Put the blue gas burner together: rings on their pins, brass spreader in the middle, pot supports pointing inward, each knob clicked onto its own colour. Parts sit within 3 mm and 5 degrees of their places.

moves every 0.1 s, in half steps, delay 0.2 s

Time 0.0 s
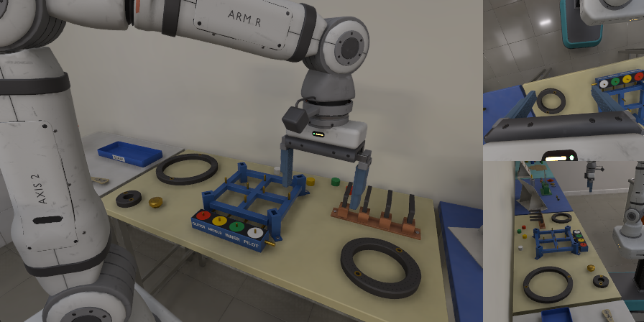C525 R530563350500600500421500561110e441488327

hold
R500502500
R500512500e500512500
R500524500e500526500
R500536500e500538500
R500544500e500542500
R500554500e503544500
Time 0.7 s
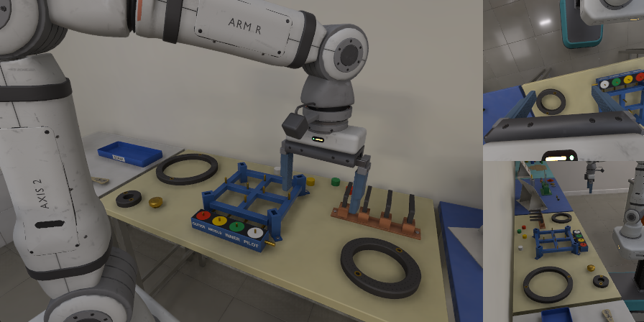C525 R530567350500600500421500561110e441492327

R500552500e501542501
R500542500e500542500
R500540500e500542500
R500540500e500542500
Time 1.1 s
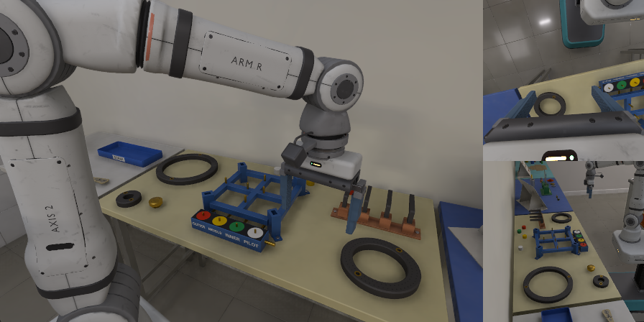C525 R530578350500600500421500561110e442501327

R500540500e500542500
R500540500e500542500
R500542500e500542500
R500542500e500542500
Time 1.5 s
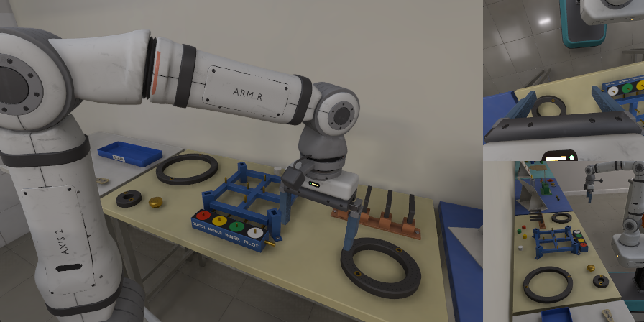C525 R530587350500600500421500561110e442511327

R500540500e500542500
R500540500e500542500
R500540500e500542500
R500542500e500542500
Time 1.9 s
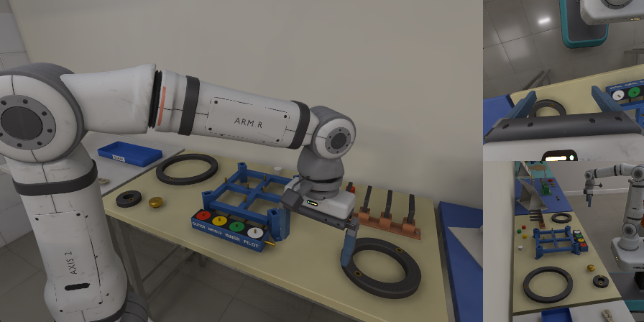C525 R530595350500600500421500561110e442520327

R500542500e500542500
R500536500e497542500
R500524500e497538500
R500510500e497522500
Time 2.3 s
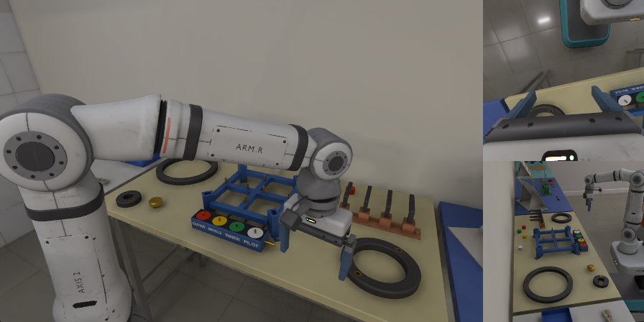C525 R530605350500600500421500561110e441529327

R500502500
hold
hold
hold
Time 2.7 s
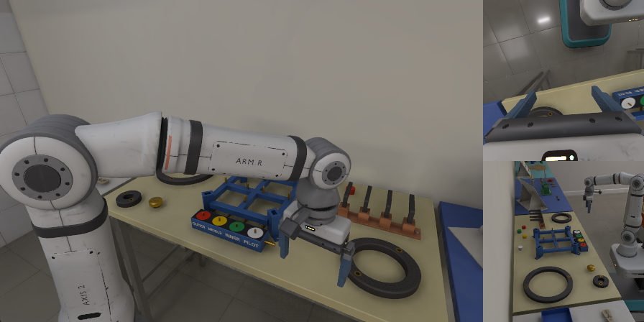C525 R530606350500600500421500561110e441531327

hold
B502500505
B508500517
B515500535
R498502504 B521501554
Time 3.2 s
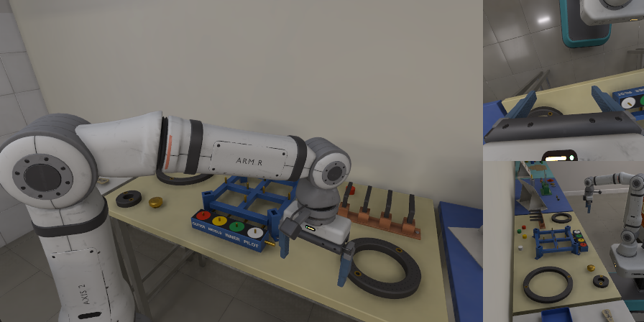C525 R530606352500600500420500560110e442531329

B526501571
R500500503 B530502585
B532503595
R500500500 B533504602
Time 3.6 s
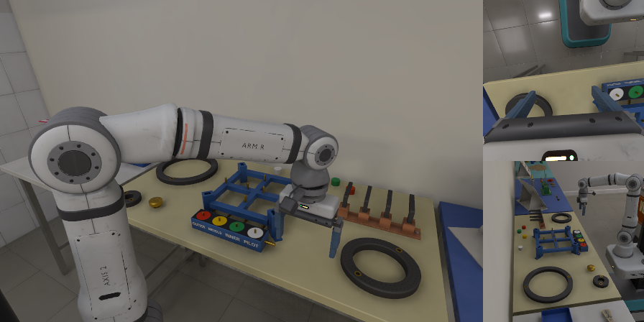C525 R530606374500600500413500550110e446531339

B532504602
B529505596
R499500501 B525506581
B519507563
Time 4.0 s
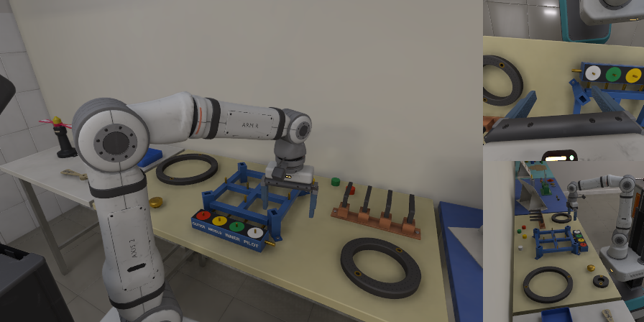C525 R523606406500600500404500530110e448531353

R500500497 B513509541
B504509518
hold
R500498497
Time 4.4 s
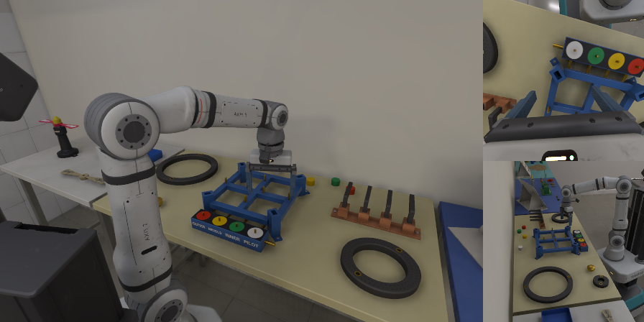C525 R517607421500600500402500518110e449531359

R503500500
hold
hold
hold
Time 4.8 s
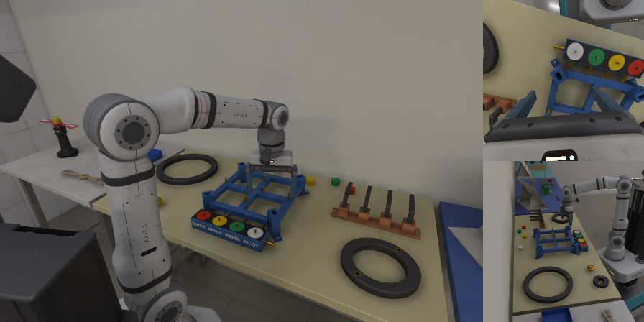C525 R517606419500600500402500518110e449531358

hold
R494490503500500500497 B500500500
R480482507500502500500
R448482517500504500500
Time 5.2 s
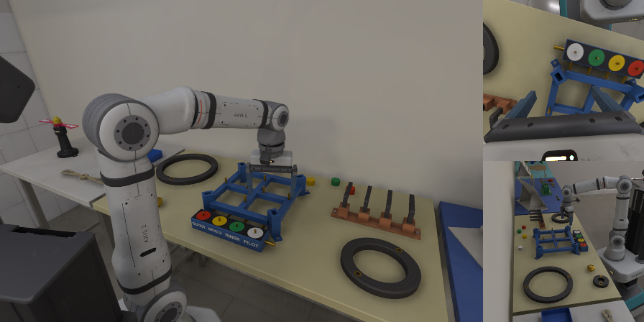C525 R516606419500600500402500518110e449531357

R418494531500506500500
R395502538500508500500
R383506540500510500500
R380512546499510501500
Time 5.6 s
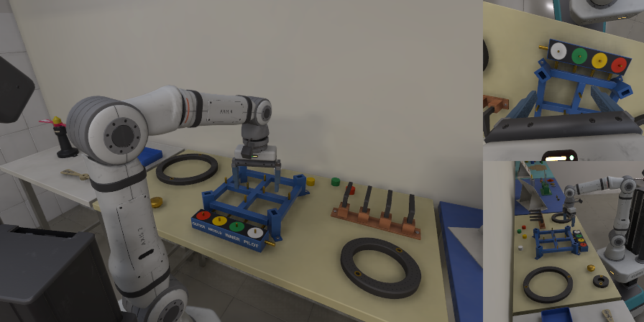C525 R500604425501600500402501522107e444531353

R379514544500510503500
R379516544501510501500
R377514543501510501500
R379516544501510501500
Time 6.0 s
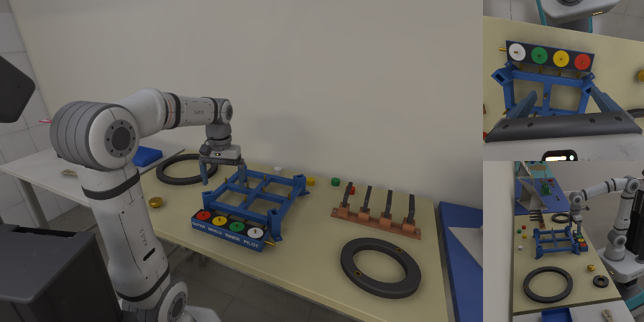C525 R475607434501600500404501529107e444532349

R379516544501510501500
R379516544500510503500
R377516546500510503500
R377516546501510501500
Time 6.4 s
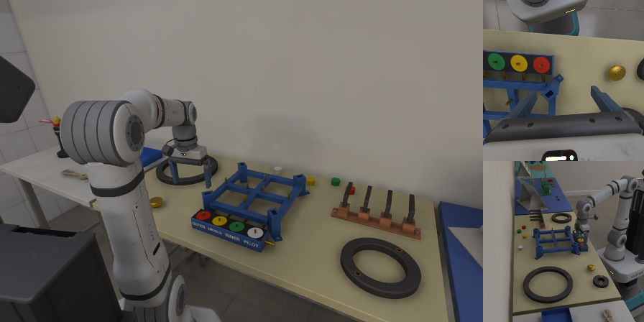C525 R446610445501600500407501537107e446531353

R377516546501508501500
R379516544500508503500
R378518547500510503500
R377518546501510501500
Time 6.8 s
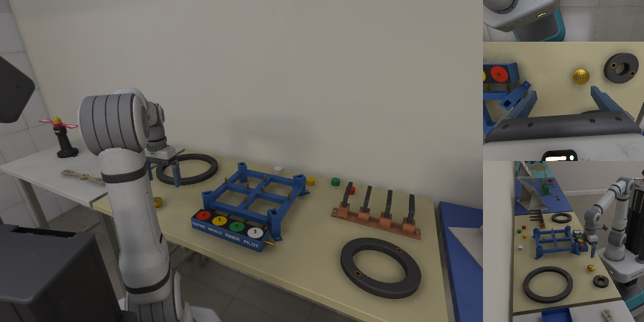C525 R423613453501600500409501542107e444532365

R381520545500510500500
R393522539500508500500
R410526535500508503500
R438528524
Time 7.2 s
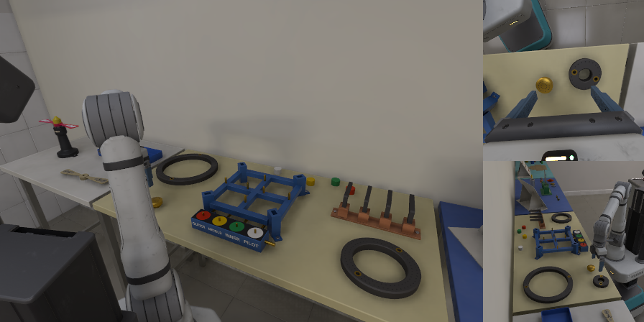C525 R398617462501600500413501548107e435535380

R467528514501502501500
R487518506
R496508501
R500502500
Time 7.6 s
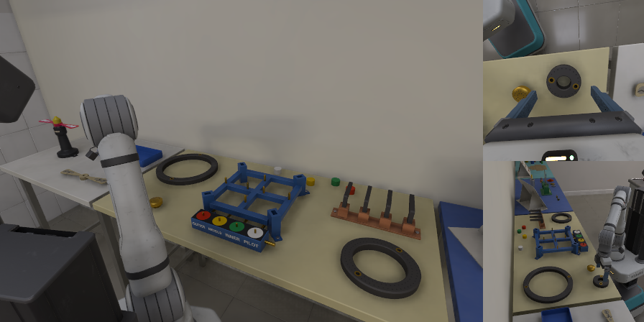C525 R389622465501600500414500551107e431537386

hold
hold
R500508500
R500518497
R500534497
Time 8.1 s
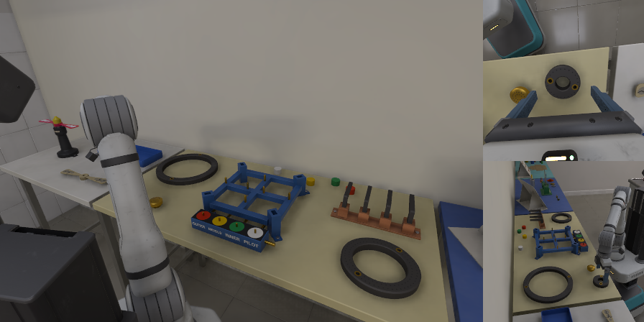C525 R389624465500600500414500551107e430537386

R500544497
R500548497
R500544497500500500469
R500534497
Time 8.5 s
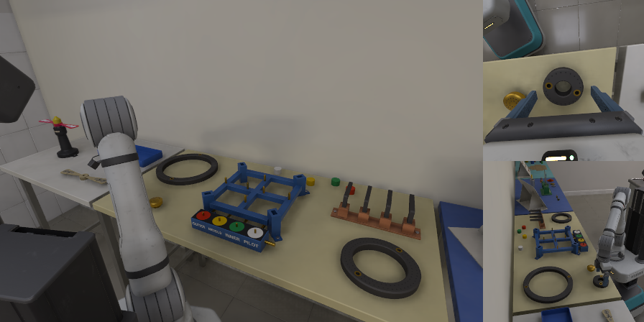C525 R389632464500600500414500550107e429538388

R500520500
R500510500
hold
hold
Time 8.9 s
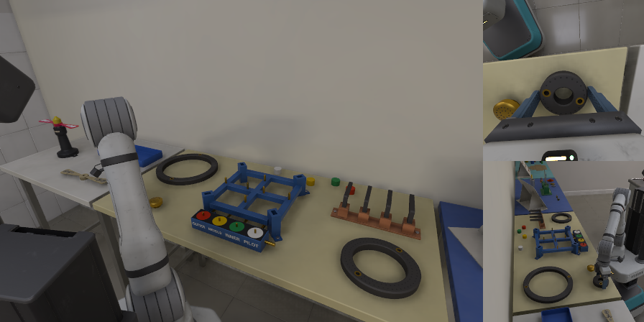C525 R389637464500600500414500550088e429539390

R501486499
R507468499
R536444498500498500500
R568430495500494500500
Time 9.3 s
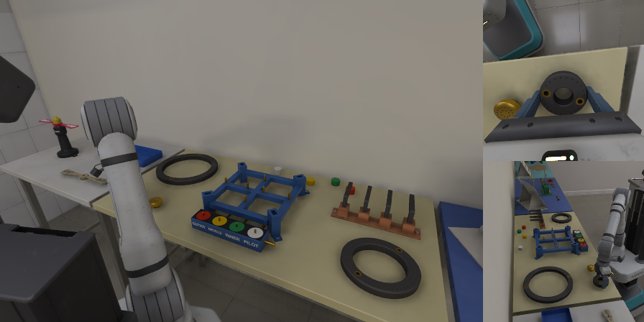C525 R391633464500600500414500550087e429538389

R600436491500492500500
R617450489500490500500
R627462489500488500500
R631468487500488500500
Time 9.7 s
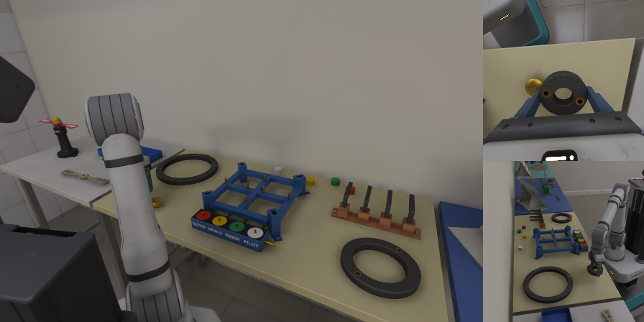C525 R412621462500600500410500544087e438535379

R631470487500488500500
R632472489500488500500
R632474489500488497500
R632474489500488497500
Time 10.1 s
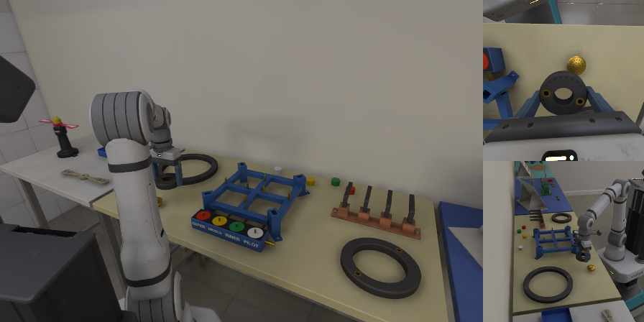C525 R437616460499600500407499537087e445533371

R631474487500488497500
R632474489500488500500
R631474490500488500500
R632476489500488497500
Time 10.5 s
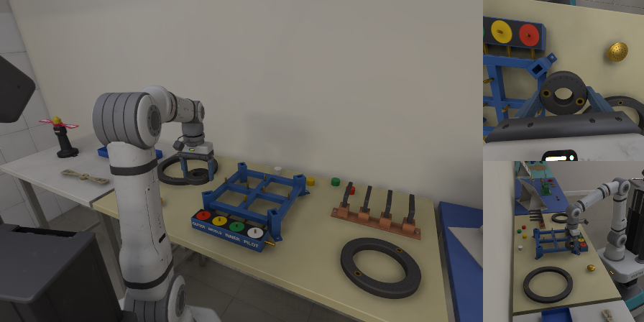C525 R468611458499600500404499528087e449532369

R634480490500488497500
R632488489500488500500
R620506490500490500500
R600520491500492497500
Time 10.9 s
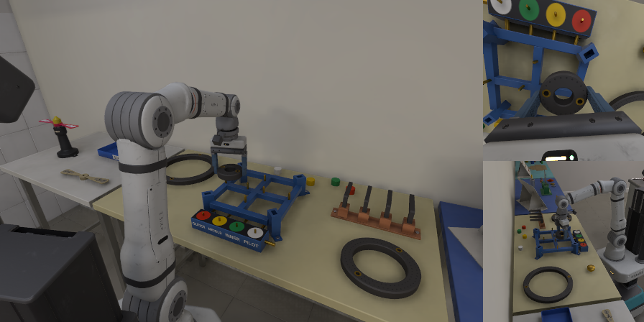C525 R496608455499600500402499519087e454533373

R563530495500494497500
R528532499
R508522500
R501508501
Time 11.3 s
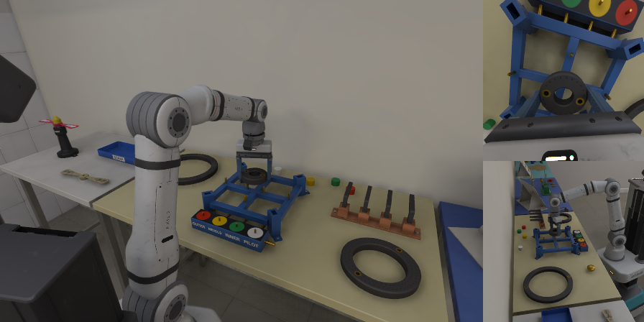C525 R507614454500600500401500516087e460535377

hold
hold
hold
R500498500
R500502500
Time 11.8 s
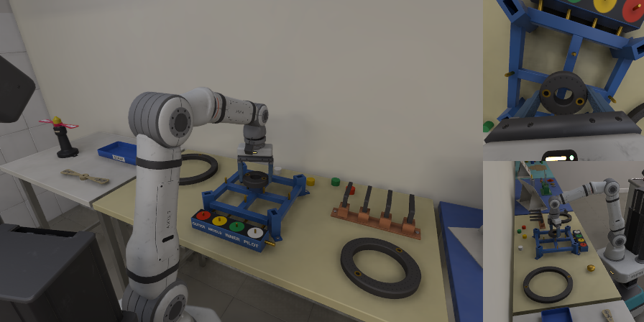C525 R507615455500600500401500516087e460535378

R499506501500498500500
R499506501
R499506501
R500506500
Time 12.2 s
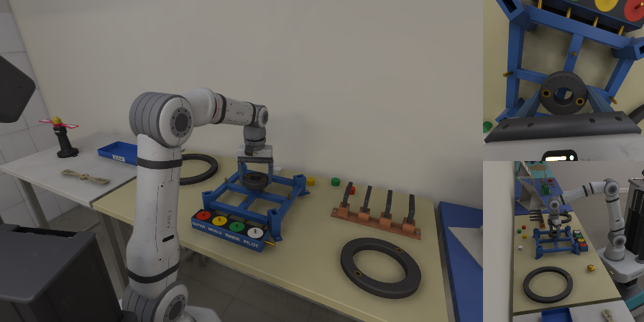C525 R507617455500600500401500515087e460535378

R500508500
R500506500
R500506500
R500506500
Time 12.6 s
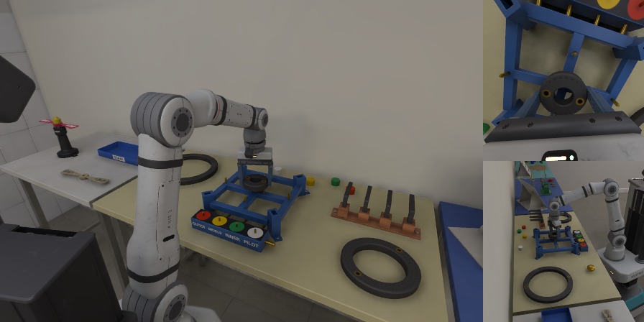C525 R507619455500600500401500515087e461535379

R500506500
R500506500
R500506500
R500506500
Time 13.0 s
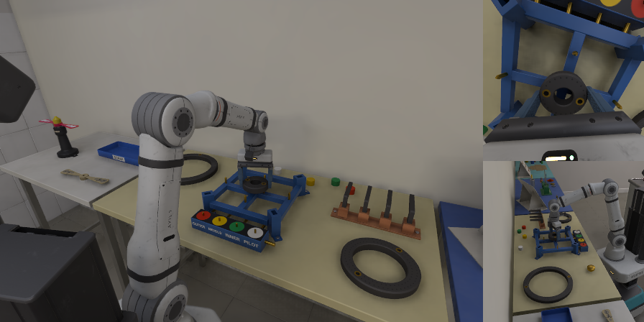C525 R507621455500600500401500515087e461535379

R500506500
R500508500
R500508500
hold
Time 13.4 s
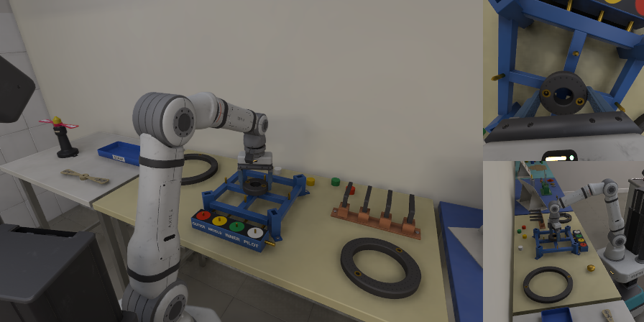C525 R507623455500600500401500515087e461535380

hold
R500502500500500500510
R500502500500500500509
hold
hold
